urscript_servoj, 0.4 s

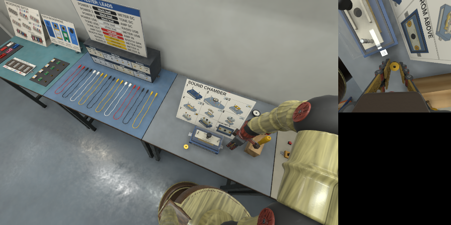R joints -10 19 46 97 0 18 -74, 488 84 54, -1 0 -100, 99 -11 -1, 26. Torso joints 314. Base. Camera 30 232 987, 38 29 -88, 61 -79 0
servoj([-0.1799, 0.3316, 0.8038, 1.6876, 0.0057, 0.3203, -1.2871])
rq_move(204)
set_torso([0.314])
set_base([0.000, 0.000, 0.0000])

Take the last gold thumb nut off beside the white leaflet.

servoj([-0.1737, 0.3878, 0.8304, 1.6546, 0.0216, 0.2603, -1.1360])
rq_move(220)
